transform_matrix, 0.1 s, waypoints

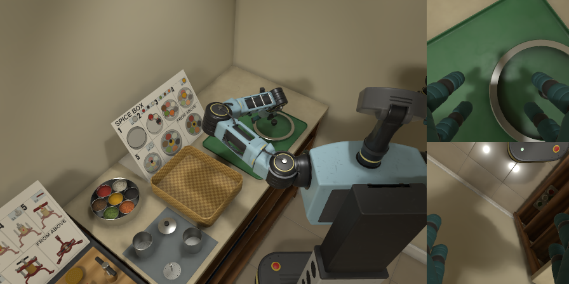R 334 -298 1079, 0 0 -100, 0 100 0, 112, tips 19 -66 131, 19 66 131, -19 66 131, -19 -66 131. L 550 228 927, 47 16 -87, 31 -95 -1, 67, tips 19 42 131, 19 -42 131, -19 -36 132, -19 37 131. Base. Camera -553 445 1986, 67 0 -74, -1 -100 0
right matrix: -1.000 0.001 -0.002 0.334 0.001 1.000 -0.001 -0.298 0.002 -0.001 -1.000 1.079; gripper: 0.112; thumb: 0.019 -0.066 0.131; index: 0.019 0.066 0.131; middle: -0.019 0.066 0.131; ring: -0.019 -0.066 0.131
left matrix: 0.828 0.313 0.466 0.550 0.268 -0.950 0.162 0.228 0.493 -0.009 -0.870 0.927; gripper: 0.067; thumb: 0.019 0.042 0.131; index: 0.019 -0.042 0.131; middle: -0.019 -0.036 0.132; ring: -0.019 0.037 0.131
base: 0.000 0.000 0.000

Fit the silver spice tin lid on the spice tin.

right matrix: -1.000 0.000 -0.001 0.333 0.000 1.000 0.001 -0.297 0.001 0.001 -1.000 1.079
left matrix: 0.828 0.296 0.477 0.592 0.257 -0.955 0.147 0.162 0.499 0.001 -0.867 0.912; middle: -0.019 -0.037 0.132; ring: -0.019 0.038 0.131
